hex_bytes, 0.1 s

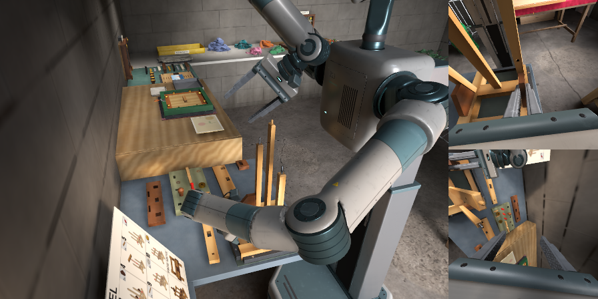R 40 342 841, -71 67 23, -67 -73 8, 94. L 104 687 653, 74 65 19, 25 0 -97, 13. Base. Camera 759, -1 50 86, 100 3 0

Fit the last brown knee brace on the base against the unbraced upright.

8008008008008008004477E77FA812800800800FFF800800800
